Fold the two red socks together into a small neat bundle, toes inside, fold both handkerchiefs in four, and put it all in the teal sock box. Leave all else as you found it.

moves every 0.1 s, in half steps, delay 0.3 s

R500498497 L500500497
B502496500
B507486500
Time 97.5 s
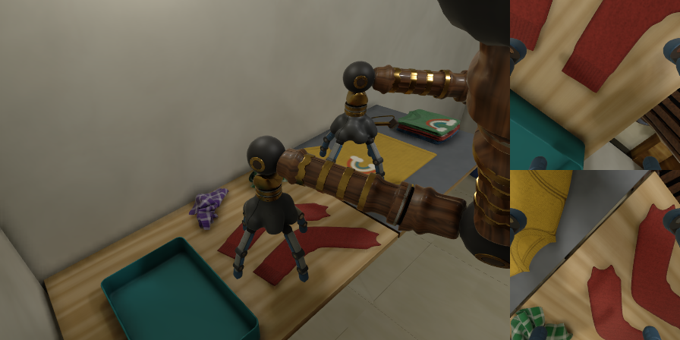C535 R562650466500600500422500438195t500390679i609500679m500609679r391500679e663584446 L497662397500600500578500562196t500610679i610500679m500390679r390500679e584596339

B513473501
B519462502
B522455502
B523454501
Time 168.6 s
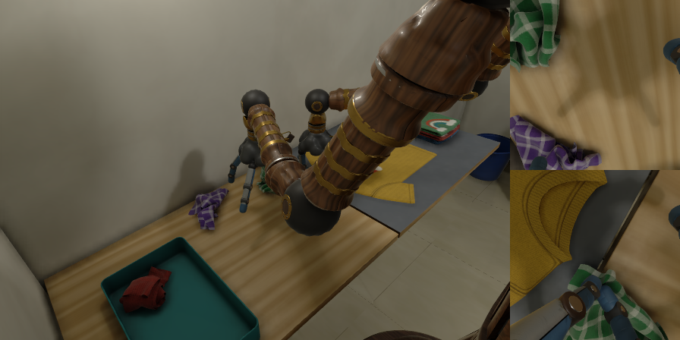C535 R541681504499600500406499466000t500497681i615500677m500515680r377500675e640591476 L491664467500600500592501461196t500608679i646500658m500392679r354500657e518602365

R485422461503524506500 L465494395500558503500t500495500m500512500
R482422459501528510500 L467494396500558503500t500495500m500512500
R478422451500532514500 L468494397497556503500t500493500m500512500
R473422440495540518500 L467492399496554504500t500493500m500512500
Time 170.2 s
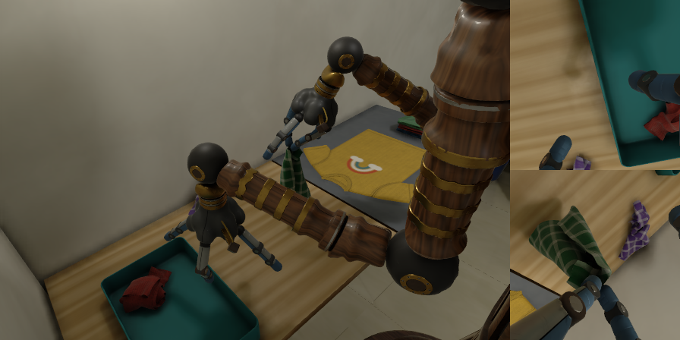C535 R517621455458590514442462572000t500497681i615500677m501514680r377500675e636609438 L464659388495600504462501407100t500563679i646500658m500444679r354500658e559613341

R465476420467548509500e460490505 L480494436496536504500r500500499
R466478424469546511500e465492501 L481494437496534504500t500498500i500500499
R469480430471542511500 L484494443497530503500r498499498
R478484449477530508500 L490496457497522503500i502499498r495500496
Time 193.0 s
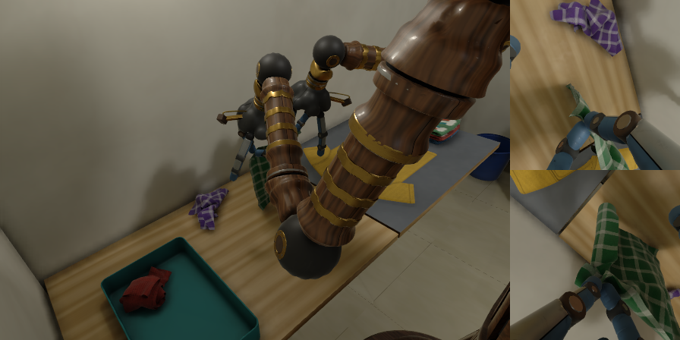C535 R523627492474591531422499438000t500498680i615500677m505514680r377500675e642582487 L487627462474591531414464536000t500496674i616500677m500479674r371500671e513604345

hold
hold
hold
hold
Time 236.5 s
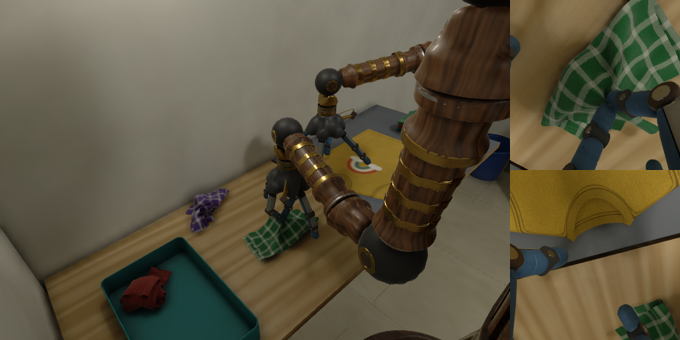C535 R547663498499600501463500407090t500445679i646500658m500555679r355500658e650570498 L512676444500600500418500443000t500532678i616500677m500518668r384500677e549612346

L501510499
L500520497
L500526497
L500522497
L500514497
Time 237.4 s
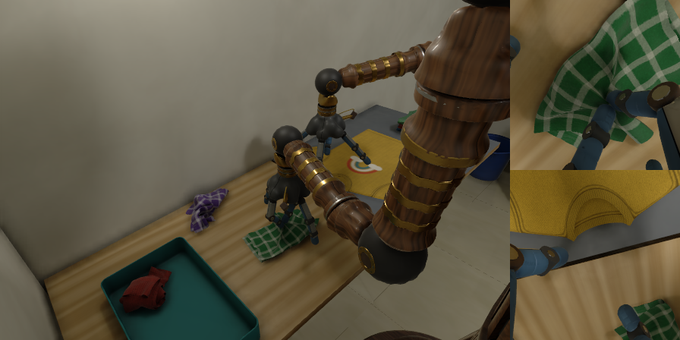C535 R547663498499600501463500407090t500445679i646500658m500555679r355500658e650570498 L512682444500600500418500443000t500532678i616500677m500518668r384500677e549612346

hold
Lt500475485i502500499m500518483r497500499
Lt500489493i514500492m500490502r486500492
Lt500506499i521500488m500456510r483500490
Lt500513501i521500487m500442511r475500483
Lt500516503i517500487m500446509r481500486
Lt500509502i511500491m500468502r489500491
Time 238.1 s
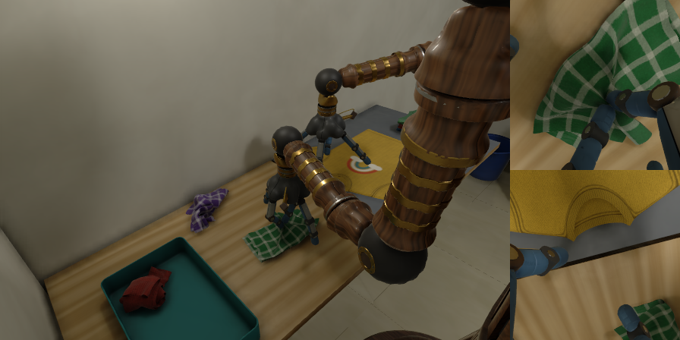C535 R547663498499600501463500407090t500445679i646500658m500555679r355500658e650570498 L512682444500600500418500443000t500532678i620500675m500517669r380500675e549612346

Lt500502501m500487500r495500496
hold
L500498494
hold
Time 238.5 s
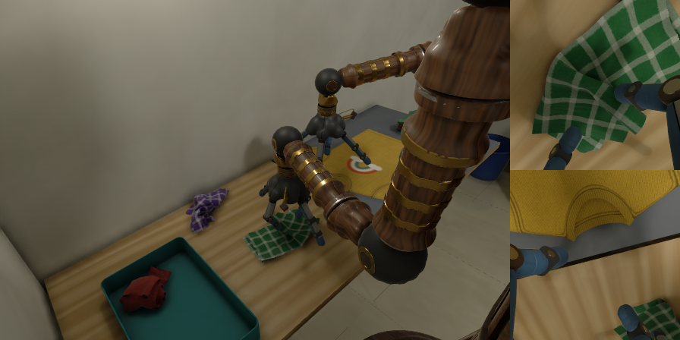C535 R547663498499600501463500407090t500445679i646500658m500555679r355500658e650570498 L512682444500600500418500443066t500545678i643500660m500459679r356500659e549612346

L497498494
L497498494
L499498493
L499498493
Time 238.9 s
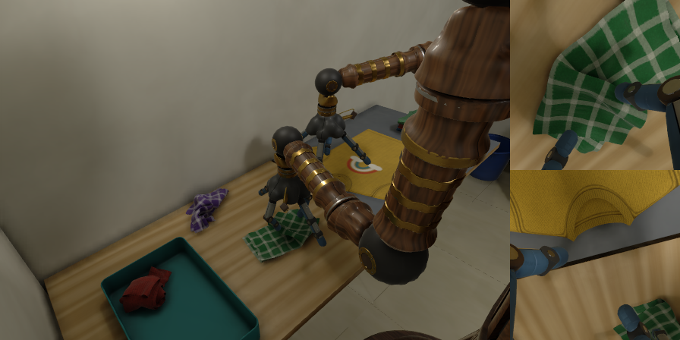C535 R547663498499600501463500407090t500445679i646500658m500555679r355500658e650571498 L512682444500600500418500443070t500545679i646500657m500455679r353500657e549612346

L497498494
L497498494
L499498493
L499498493
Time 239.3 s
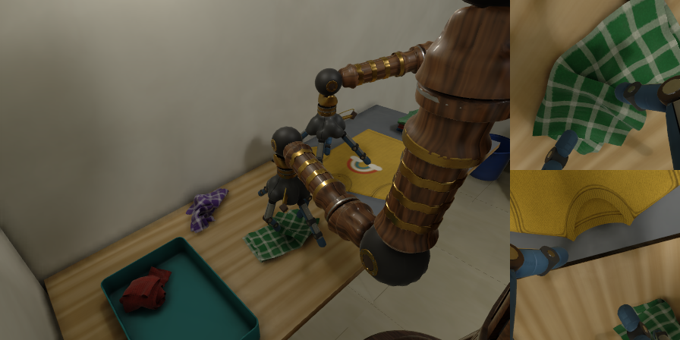C535 R547663498499600501463500407090t500445679i646500658m500555679r355500658e650570498 L511682443500600500418500443070t500545679i646500657m500455679r354500657e549612345

hold
hold
L500498497
hold
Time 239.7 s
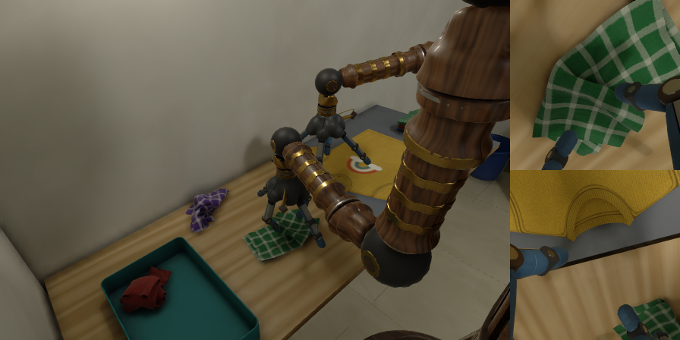C535 R547663498499600501463500407090t500445679i646500658m500555679r355500658e650570498 L511682442500600500418500443070t500545679i646500657m500455679r354500657e550612344

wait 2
L494496497500498500500
L486494497500496500500
L479500498500494500500
L480512500500494500500
L487526498
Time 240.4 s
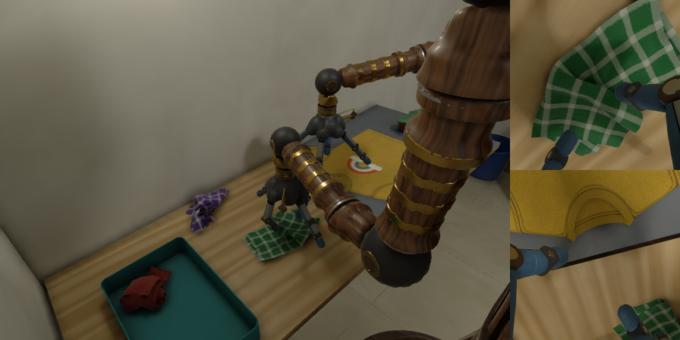C535 R547663498499600501463500407090t500445679i646500658m500555679r355500658e650571498 L510681442500600500418500442070t500545679i646500657m500455679r354500657e549612345

L496534498
L500530497
L500522497
L500512497
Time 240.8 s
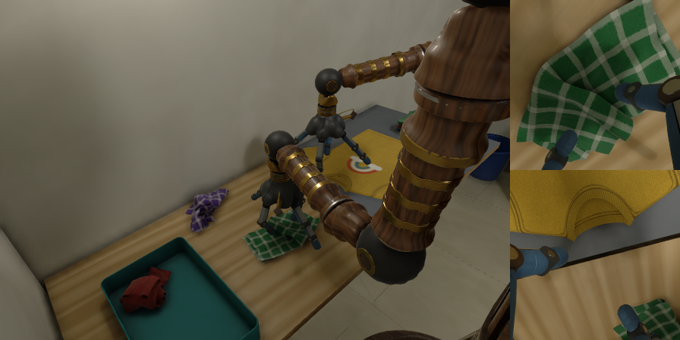C535 R547663498499600501463500407090t500445679i646500658m500555679r355500658e650570498 L506685442500600500420500440070t500545679i646500657m500455679r354500657e548612346

L500506497
hold
hold
L501500499
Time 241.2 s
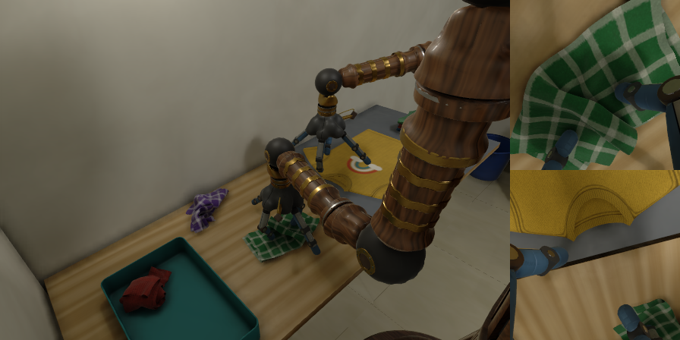C535 R547663498499600501463500407090t500445679i646500658m500555679r355500658e650570498 L506689442500600500420500440070t500545679i646500657m500455679r354500657e548612346

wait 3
L499500499t500494500m500504501
Lm500504500
Lt500494500m500505500
L500502497t500494500m500506500
Lt500495500
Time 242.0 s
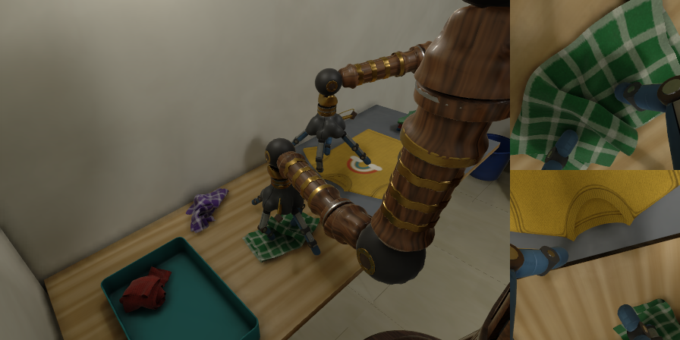C535 R547663498499600501463500407090t500445679i646500658m500555679r355500658e650570498 L506690442500600500420500440068t500543679i646500657m500456679r354500657e548612346

Lt500495500m500505500
Lt500495500m500505500
Lt500495500m500505500
Lt500495500m500505500
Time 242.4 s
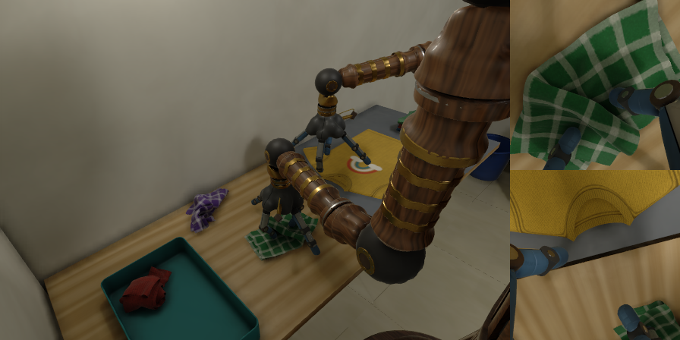C535 R547663498499600501463500407090t500445679i646500658m500555679r355500658e650570498 L506690442500600500420500440054t500535679i646500657m500462679r354500657e548612346

Lt500495500m500505500
Lt500495500m500505500
Lt500495500m500505500
Lt500495500m500505500
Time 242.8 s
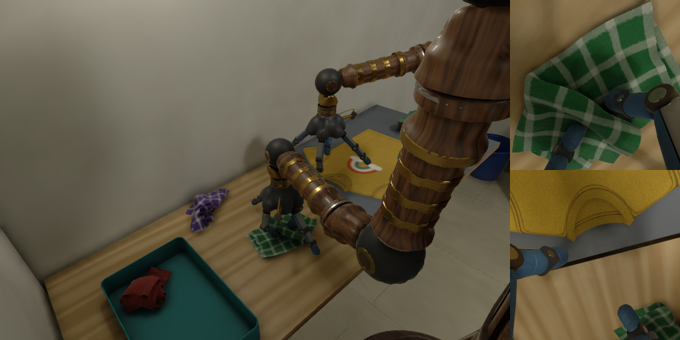C535 R547663498499600501463500407090t500445679i646500658m500555679r355500658e650571498 L506690442500600500420500440042t500529679i646500657m500468679r354500657e548612346

Lt500495500m500505500
Lt500495500m500505500
Lt500495500m500505500
Lt500495500m500505500
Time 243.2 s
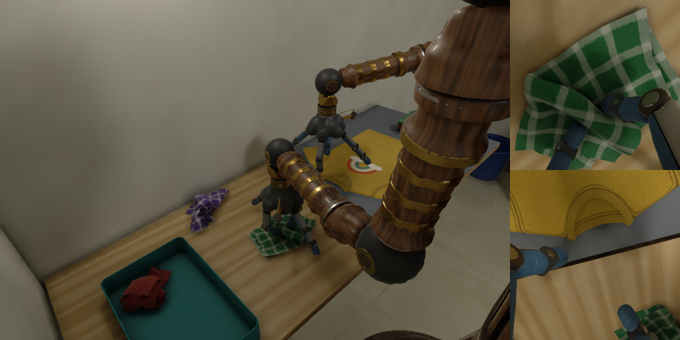C535 R547663498499600501463500407090t500445679i646500658m500555679r355500658e650571498 L506690442500600500420500440030t500523679i646500657m500474679r354500657e548612346

Lt500495500m500505500
Lt500495500m500505500
L502500496t500495500m500505500
Lt500495500m500505500
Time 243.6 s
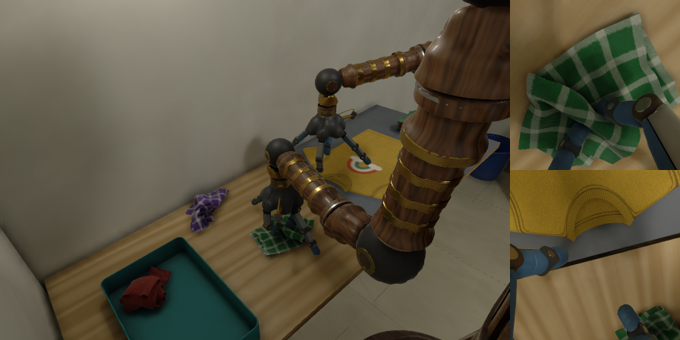C535 R547663498499600501463500407090t500445679i646500658m500555679r355500658e650570498 L506690442500600500420500440017t500516679i646500657m500479679r354500657e548612346

Lt500495500m500506500
Lt500494500m500506500
Lt500493500m500502499
L500502497t500491497i499500501m499511494r501500501
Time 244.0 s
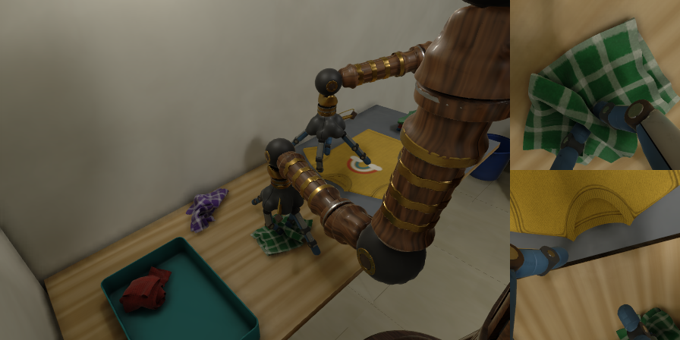C535 R547663498499600501463500407090t500445679i646500658m500555679r355500658e650571498 L506690442500600500420500440007t500510679i646500657m500484680r354500657e548612346

Lt500480487i495500504m499530481r504500504
Lt500471477i493500506m499545466r507500506
Lt500467473i492500506m499549460r508500507
Lt500467474i492500506r508500506
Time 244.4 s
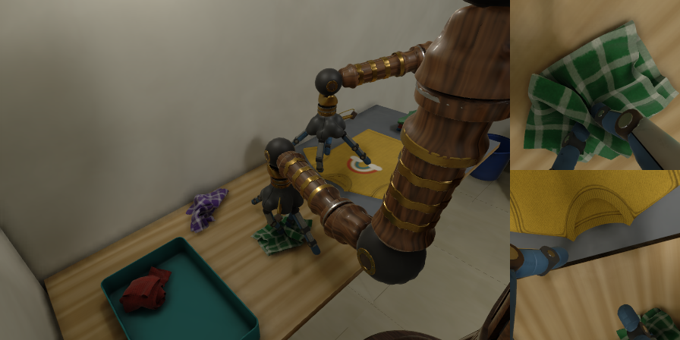C535 R547663498499600501463500407090t500445679i646500658m500555679r355500658e650570498 L506689442500600500420500440002t500506681i646500657m501485681r354500657e548612346

Li492500506r508500506
Li492500505r508500506
L500498497i492500505r508500505
L500496497i492500505r507500504
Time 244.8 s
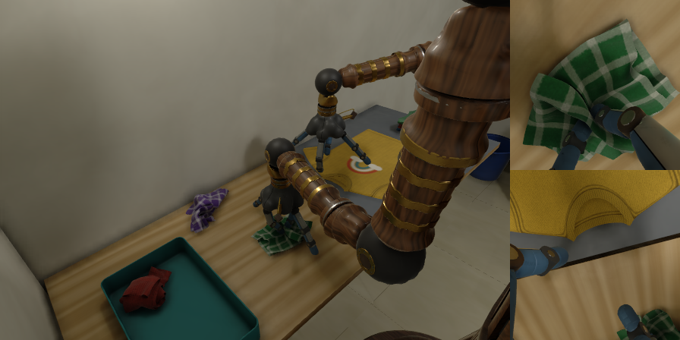C535 R547663498499600501463500407090t500445679i646500658m500555679r355500658e650571498 L506689442500600500420500440000t500506680i637500664m501487680r362500664e548612346

L500490497i492500505r503500502
L500482497i491500505r506500503
L500468497i492500504
L500456497r504500502
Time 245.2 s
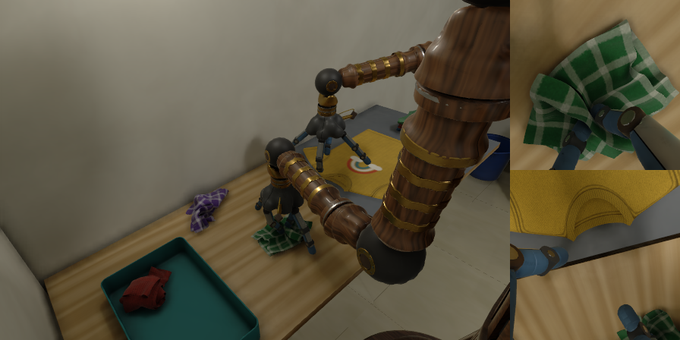C535 R547663498499600501463500407090t500445679i646500658m500555679r355500658e650571498 L506689442500600500420500440000t500506680i628500671m501487680r373500672e548612346

L500450497i496500502r504500502
L499450499r504500502
L500462500
L501478499r503500501
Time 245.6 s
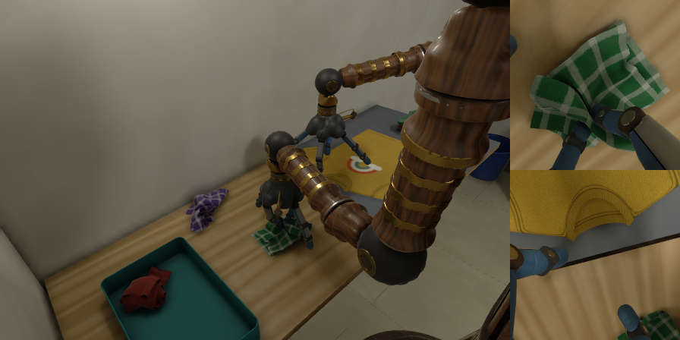C535 R547663498499600501463500407090t500445679i646500658m500555679r355500658e650570498 L506683442500600500420500440000t500506680i618500676m501487680r378500674e548612345

L500490497
Lr502500501
hold
hold
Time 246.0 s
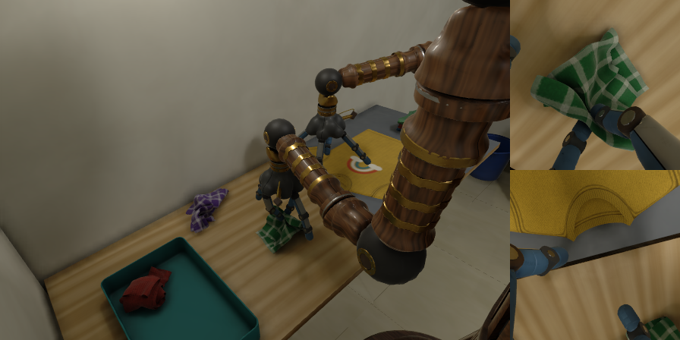C535 R547663498499600501463500407090t500445679i646500658m500555679r355500658e650570498 L506675442500600500420500440000t500506680i616500677m501487680r382500676e548612346

Lr501500500
hold
L500496497
L499486493
L497472486500498500500
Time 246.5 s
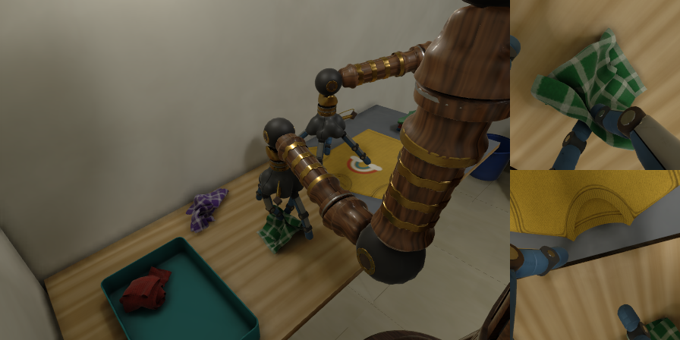C535 R547663498499600501463500407090t500445679i646500658m500555679r355500658e650570498 L506674442500600500420500440000t500506680i616500677m501487680r385500677e548612346

L493452476
L489438466503498500500
L484436457504498502500
L481446452
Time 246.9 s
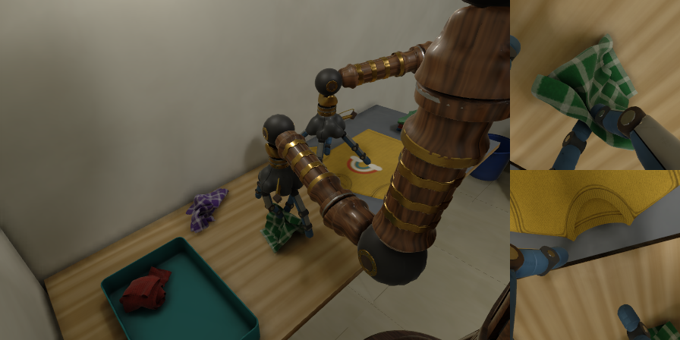C535 R547663498499600501463500407090t500445679i646500658m500555679r355500658e650570498 L506670440500600500421500439000t500506680i616500677m501487680r385500677e548612345

L482460461501498501500
L489478474
L495490486
L497496494500500500500
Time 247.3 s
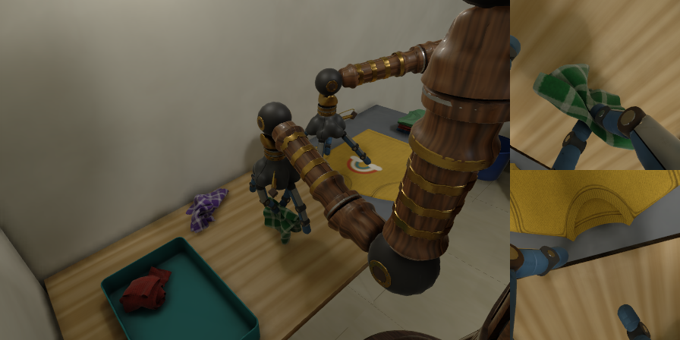C535 R547663498499600501463500407090t500445679i646500658m500555679r355500658e650571498 L502657431499600503422501438000t500506680i616500677m501487680r385500677e551613341

hold
hold
hold
hold
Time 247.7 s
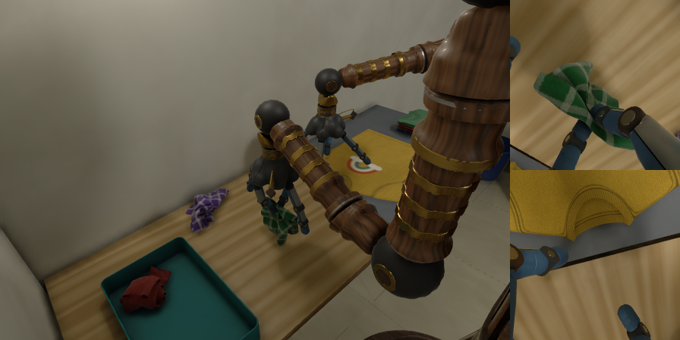C535 R547663498499600501463500407090t500445679i646500658m500555679r355500658e650571498 L501656429499600503422501438000t500506680i616500677m501487680r385500677e553613340

hold
hold
hold
hold
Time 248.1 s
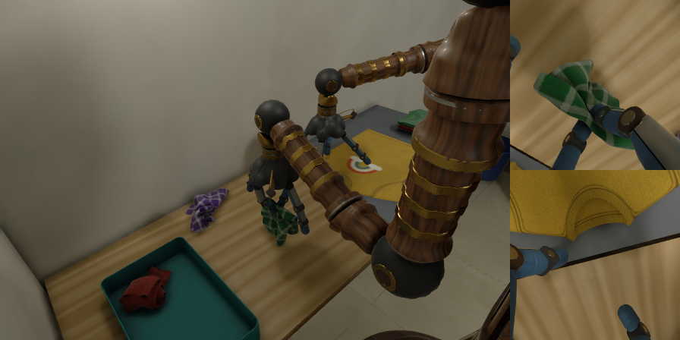C535 R547663498499600501463500407090t500445679i646500658m500555679r355500658e650570498 L501656429499600503422501438000t500506680i616500677m501487680r385500677e553613340

hold
hold
hold
hold
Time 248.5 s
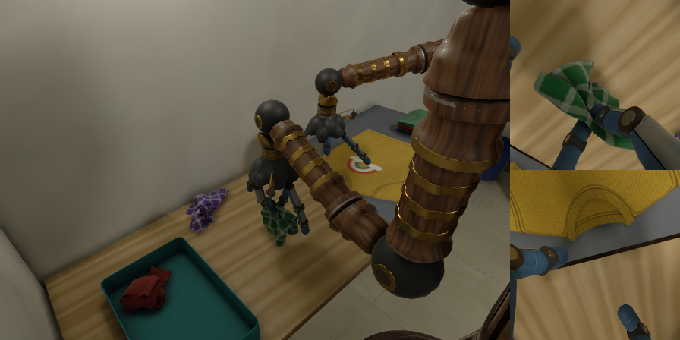C535 R547663498499600501463500407090t500445679i646500658m500555679r355500658e650570498 L501656429499600503422501438000t500506680i616500677m501487680r385500677e553613340

hold
hold
hold
hold
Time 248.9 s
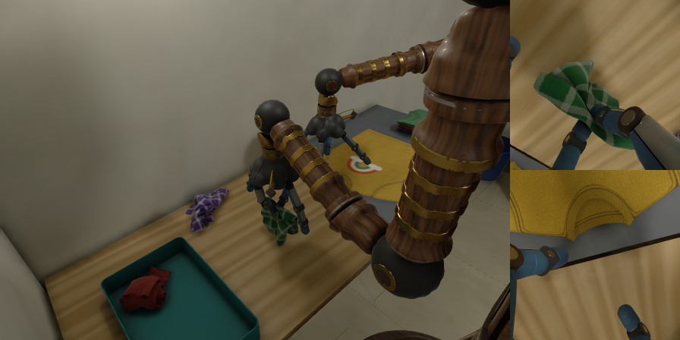C535 R547663498499600501463500407090t500445679i646500658m500555679r355500658e650570498 L501656429499600503422501438000t500506680i616500677m501487680r385500677e553613340

hold
hold
hold
hold
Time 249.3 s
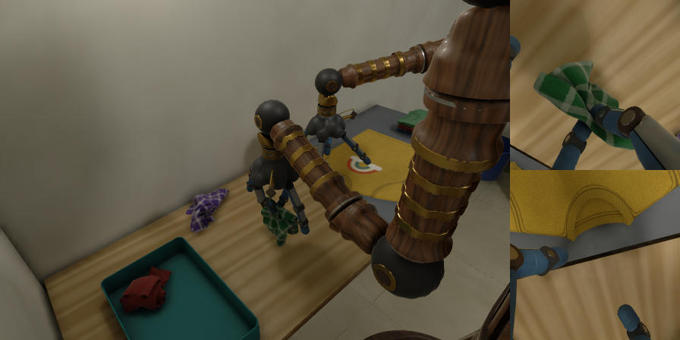C535 R547663498499600501463500407090t500445679i646500658m500555679r355500658e650570498 L501656429499600503422501438000t500506680i616500677m501487680r385500677e553613340

hold
hold
hold
hold
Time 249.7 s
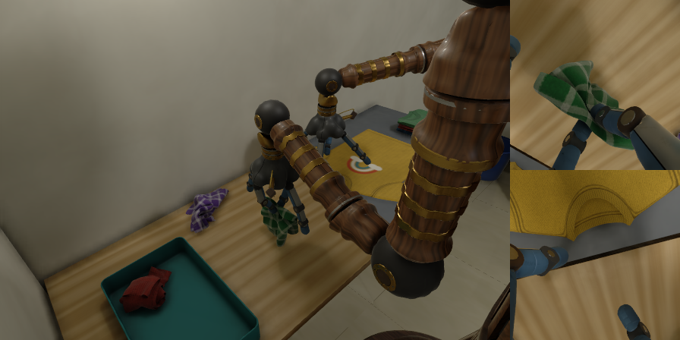C535 R547663498499600501463500407090t500445679i646500658m500555679r355500658e650570498 L501656429499600503422501438000t500506680i616500677m501487680r385500677e553613340

L503506500
L507516504497500500500
L515530510496500498500
L522540517
L531544523499502499500
L535544525
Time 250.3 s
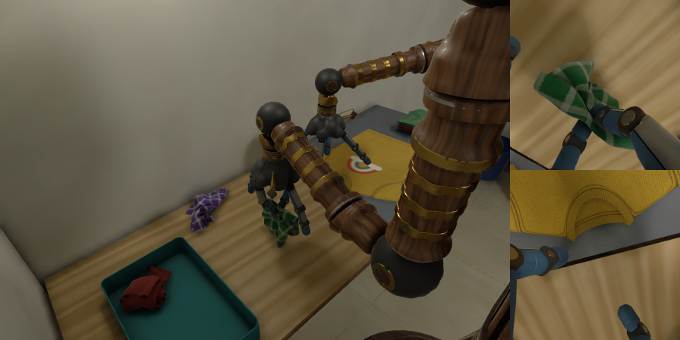C535 R547663498499600501463501407090t500445679i646500658m500555679r355500658e650571498 L502658430499600502422500438000t500506680i616500677m501487680r385500677e552613340

L539542526500500500500
L540540528
L539538526
L538538528
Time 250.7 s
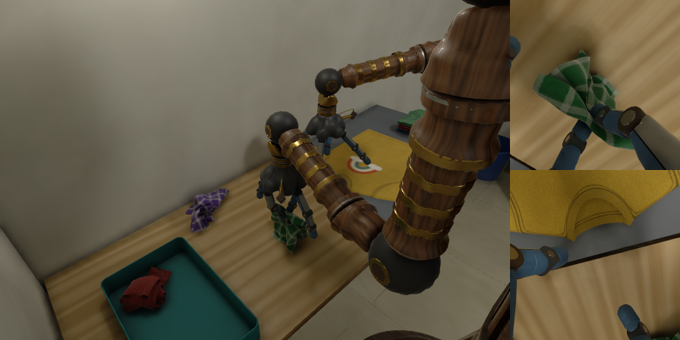C535 R547663498499600501463500407090t500445679i646500658m500555679r355500658e650570498 L509668436500600500421500438000t500506680i616500677m501487680r385500677e552613341

L538534528
L536532526
L536530526
L535526525
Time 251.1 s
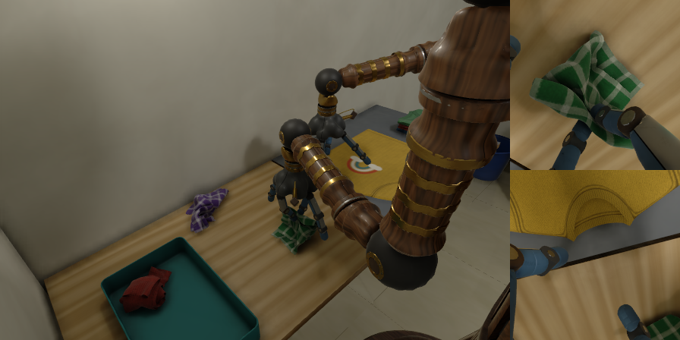C535 R547663498499600501463501407090t500445679i646500658m500555679r355500658e650570498 L517677442500600500421499438000t500506680i616500677m501487680r385500677e551613343

L529522522
L525518517
L522514515
L520512512
